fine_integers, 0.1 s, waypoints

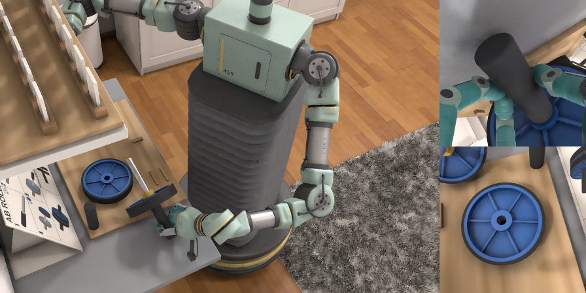R 478 -342 896, 40 62 -68, 38 -78 -49, 142, tips 0 -95 138, 82 47 139, -83 48 137. L 519 -29 787, -4 -77 -63, 96 -21 19, 21, tips 0 28 147, 6 -12 141, -4 -13 140. Base. Camera 1140 375 2026, -59 -25 -76, -48 87 8
47849,-34238,89566,-24067,-3314,-6895,14210,0,-9507,13828,8160,4735,13875,-8347,4796,13744,51933,-2890,78693,19008,13981,-7092,2064,0,2813,14655,589,-1223,14127,-418,-1257,14041,0,0,0

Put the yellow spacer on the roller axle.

48071,-35003,88715,-25301,-1282,-6118,14210,0,-9921,13492,8625,5006,13449,-8734,5033,13401,51973,-2851,78722,19033,13995,-7052,581,100,-404,13050,-1323,752,12324,1301,735,12376,-10,-29,1
